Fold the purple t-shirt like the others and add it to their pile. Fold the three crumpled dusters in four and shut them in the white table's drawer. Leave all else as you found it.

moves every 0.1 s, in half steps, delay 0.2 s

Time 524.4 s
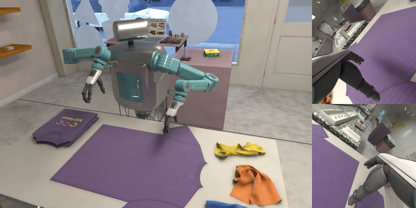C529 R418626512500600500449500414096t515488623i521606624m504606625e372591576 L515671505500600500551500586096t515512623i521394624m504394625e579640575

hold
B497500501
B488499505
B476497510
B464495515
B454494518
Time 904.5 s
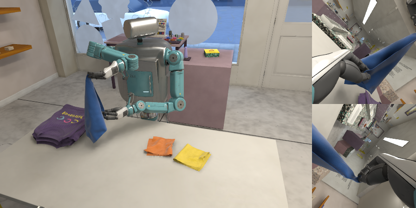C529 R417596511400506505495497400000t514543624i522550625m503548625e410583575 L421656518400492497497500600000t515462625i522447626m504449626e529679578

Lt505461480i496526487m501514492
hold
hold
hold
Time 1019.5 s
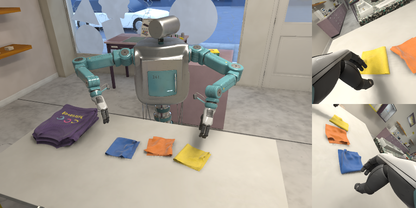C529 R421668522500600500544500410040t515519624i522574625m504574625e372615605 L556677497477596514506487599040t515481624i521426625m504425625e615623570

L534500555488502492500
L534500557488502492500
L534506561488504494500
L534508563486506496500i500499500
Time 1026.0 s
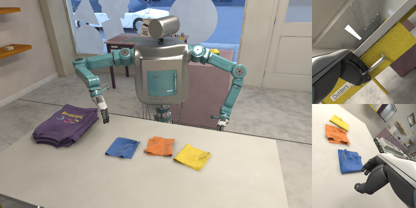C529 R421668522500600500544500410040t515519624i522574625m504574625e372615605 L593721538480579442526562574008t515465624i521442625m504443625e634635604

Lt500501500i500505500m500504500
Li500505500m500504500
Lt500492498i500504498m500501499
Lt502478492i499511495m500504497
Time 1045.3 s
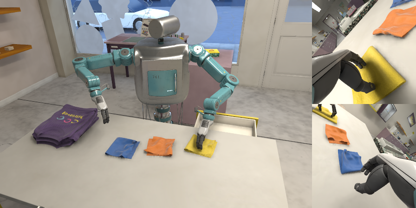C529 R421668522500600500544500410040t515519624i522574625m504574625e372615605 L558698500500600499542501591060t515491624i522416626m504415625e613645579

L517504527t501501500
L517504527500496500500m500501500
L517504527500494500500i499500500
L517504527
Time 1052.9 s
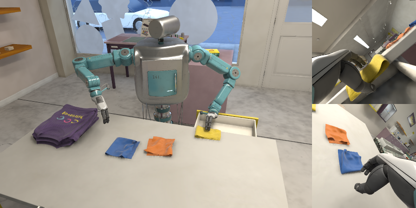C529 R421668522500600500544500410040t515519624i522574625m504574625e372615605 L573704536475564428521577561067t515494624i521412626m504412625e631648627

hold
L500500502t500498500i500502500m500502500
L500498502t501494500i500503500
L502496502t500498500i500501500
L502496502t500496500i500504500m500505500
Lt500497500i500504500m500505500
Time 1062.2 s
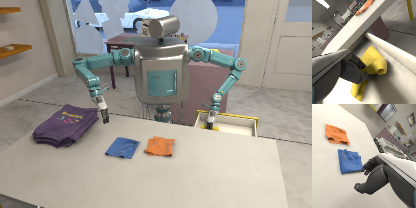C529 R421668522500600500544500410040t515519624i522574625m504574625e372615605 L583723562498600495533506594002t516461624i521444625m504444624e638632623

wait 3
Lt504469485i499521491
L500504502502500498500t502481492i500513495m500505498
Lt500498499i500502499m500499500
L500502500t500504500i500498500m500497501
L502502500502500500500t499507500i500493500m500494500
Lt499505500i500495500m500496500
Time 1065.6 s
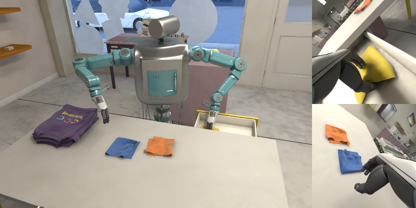C529 R421668522500600500544500410040t515519624i522574625m504574625e372615605 L583722562499600499533501594061t515491624i521415625m504415625e638631621

L498490490
L499494482
L497498478
L497500480
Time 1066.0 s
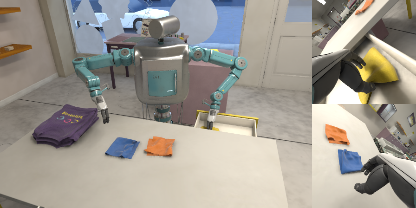C529 R421668522500600500544500410040t515519624i522574625m504574625e372615605 L583720560500600499533501594061t515491624i521415625m504415625e639630621

L498504488
L500510496
L500514500
L500516500
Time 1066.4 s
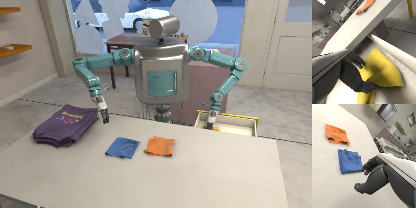C529 R421668522500600500544500410040t515519624i522574625m504574625e372615605 L583720557500600499533501594061t515491624i521415625m504415625e638632619

L500514500
L500512500t500502500i500498500m500498500
L502508502t500503500
L502504504t500502500
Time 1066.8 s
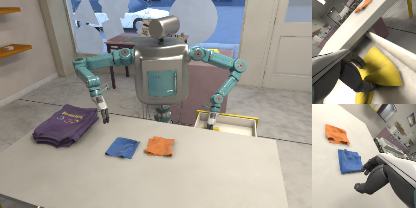C529 R421668522500600500544500410040t515519624i522574625m504574625e372615605 L583723557500600499533501594061t515491624i521415625m504415625e637634619

L502500504t500503500i500497500m501497500
L502500504t500502500i500498500m501498500
L502500506t500504500i500495500m500495500
L502500506t500502500i500499500m500498500
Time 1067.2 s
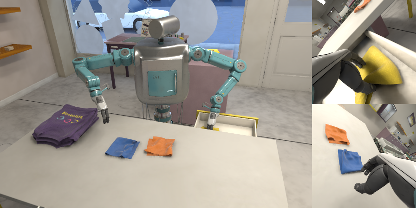C529 R421668522500600500544500410040t515519624i522574625m504574625e372615605 L583724558500600499533501594067t515494624i521412625m504412625e637634620

L502500504t500505500i500495500m500495500
L502500504t500502500i500499500m500499500
L502500504t500505500i500495500m500495500
L502500504t500502500i500498500m500498500
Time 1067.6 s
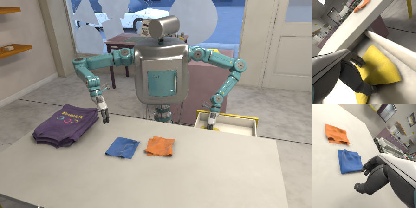C529 R421668522500600500544500410040t515519624i522574625m504574625e372615605 L583724559500600499533501594076t515499624i521408625m504407625e637634620

L502500506t500505500i500494500m500495500
Lt500504500m500496500
L500500504
hold
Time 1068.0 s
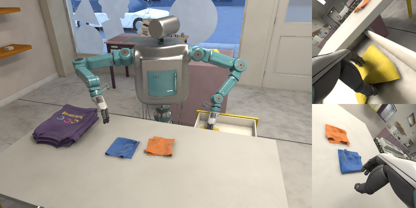C529 R421668522500600500544500410040t515519624i522574625m504574625e372615605 L584724560500600499533501594086t515503624i522402625m504403625e638633621

hold
hold
L502490498t500497500i500501500m500501500
L504478498t501491501i499506501m500503500
L504474498t500497500i500503500
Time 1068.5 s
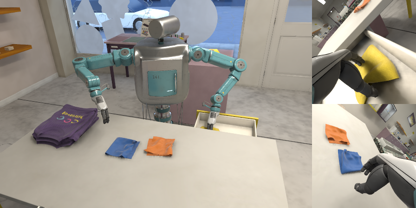C529 R421668522500600500544500410040t515519624i522574625m504574625e372615605 L584724560500600499533501594089t515505624i522401625m504402625e638632621

L506474498t500495500i500505500m500505500
L506474498t500497500m500505500
L508472496t500495500i500504500m500505500
L508470494i500504500m500505500
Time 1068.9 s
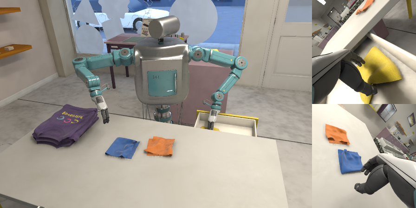C529 R421668522500600500544500410040t515519624i522574625m504574625e372615605 L585718560500600499533501594077t515499624i521407626m504406625e639627621

L512468492498500502500t500496500i500504500m500505500
L512466492i500504500m500504500
L512466492t500492500i500504500
L514466492498500500500t501481499i500512500m500506500
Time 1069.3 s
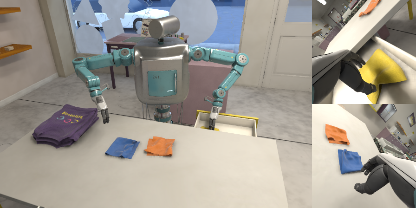C529 R421668522500600500544500410040t515519624i522574625m504574625e372615605 L587712558499600498533502594068t515494624i521411625m504412625e641621622

L512468492t500499500i500503500m500502500
L508480494
L502492498498500500500m500499500
L500500500i500498500
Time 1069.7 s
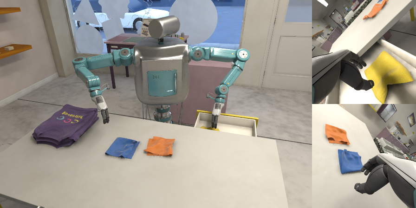C529 R421668522500600500544500410040t515519624i522574625m504574625e372615605 L589705557499600497533503594049t516482624i521420626m504416625e641616623

Lt500501500
L500502500500502500500
L498504504502514500500
L498506508502526500500t500501500i500499500
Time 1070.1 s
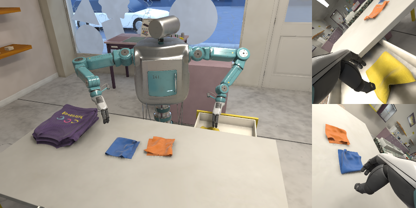C529 R421668522500600500544500410040t515519624i522574625m504574625e372615605 L590704557499600497533504594060t515491625i521416626m504416625e641615623

L498508510500532500500
L498508510500534500500m500499500
L498508510500534500500
L498508510500534500500
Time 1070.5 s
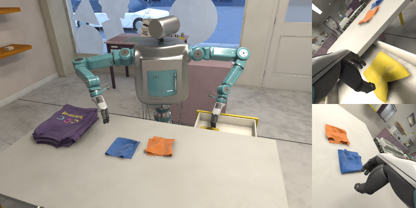C529 R421668522500600500544500410040t515519624i522574625m504574625e372615605 L589706559499600498550503586061t515491625i521415626m504416625e641615623

L496510510500534498500
L496510510500534498500t500501500i500499500
L496508510502534500500
L496508510502534500500m500499500
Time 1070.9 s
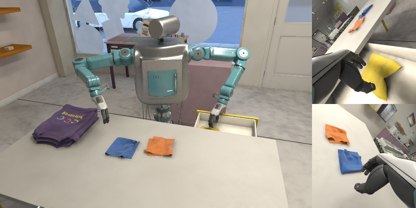C529 R421668522500600500544500410040t515519624i522574625m504574625e372615605 L589707560499600498568503573062t515491625i521415626m504415625e641616623

L496508510500534500500
L496508510500534500500
L496508510500534500500
L496508510500534500500
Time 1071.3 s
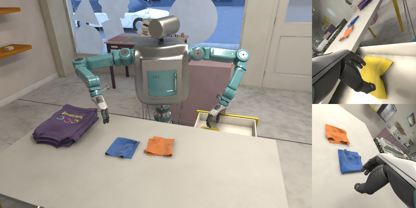C529 R421668522500600500544500410040t515519624i522574625m504574625e372615605 L588709562498600499584502555063t515492625i521414626m504414625e641618621

L496510510500534500500
L498512510500534500500t500501500i500499500m500499500
L498514510500534498500
L498514510500534498500
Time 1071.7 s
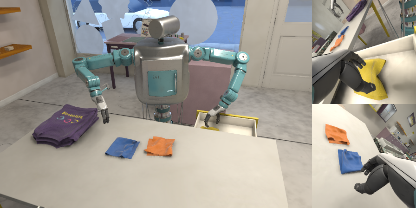C529 R421668522500600500544500410040t515519624i522574625m504574625e372615605 L587711565498600499596502529063t515492625i521414626m504414625e640623619

L498514508500532500500
L500514508502532500500t500501500i500499500
L498514508500534498500
L498514510500534498500
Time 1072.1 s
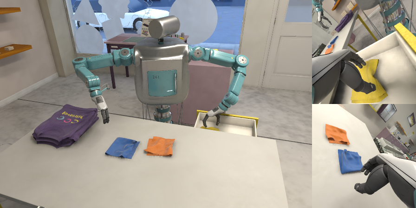C529 R421668522500600500544500410040t515519624i522574625m504574625e372615605 L586714567498600500600502504064t515493625i521414626m504413625e638629617

L498514510500534498500
L498514508500530500500e491518480
L500514504500520500500
L500514502
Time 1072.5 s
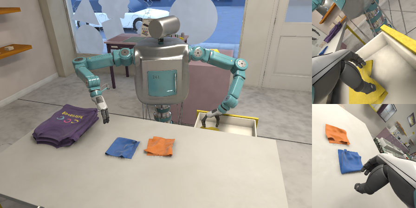C529 R421668522500600500544500410040t515519624i522574625m504574625e372615605 L586717569499600500598501482065t515493625i521413626m504413625e637632614

L500516502
L500516502
L500514500
L500514500
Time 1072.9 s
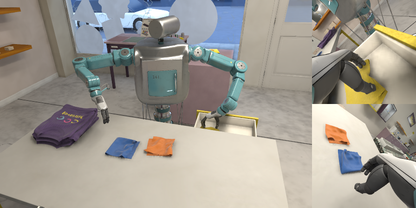C529 R421668522500600500544500410040t515519624i522574625m504574625e372615605 L586720569499600500596501473065t515493625i521413626m504413625e636635612

L500514500
L500514500
hold
hold
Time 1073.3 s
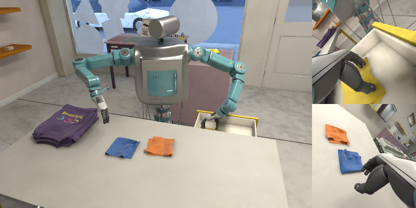C529 R421668522500600500544500410040t515519624i522574625m504574625e372615605 L586724569499600500596501474065t515493625i521413626m504413625e635637612

L500502500
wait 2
Lt501502500i500498500m500497500
Lt501503500
Lt501505500i500497500m500495501
Lt500505500i500497500m500496501
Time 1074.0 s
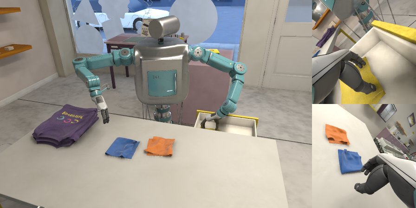C529 R421668522500600500544500410040t515519624i522574625m504574625e372615605 L586724569499600500596501474068t515494625i521411626m504411625e635637612

L502502502t500505500m500497500
hold
Lt500506499i500498500m500496499
hold
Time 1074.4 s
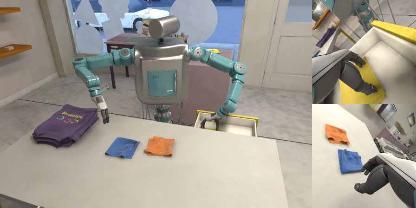C529 R421668522500600500544500410040t515519624i522574625m504574625e372615605 L586724570499600500596501474074t515498625i521409626m504409625e635637612

Lt501507499i500496500m500494500
Lt501507499
Lm500496500
hold
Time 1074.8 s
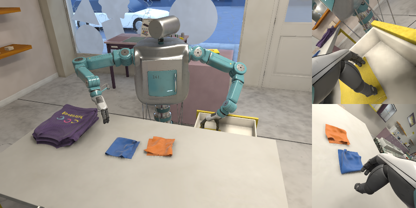C529 R421668522500600500544500410040t515519624i522574625m504574625e372615605 L586724570499600500596501474081t515501624i521406626m504405625e635637612

Lt500504500i500498500m500495500
hold
L500502502t500504500i500497500m499494500
Lm499494500
Lt500503500i500496500m500493500
Lm500495500
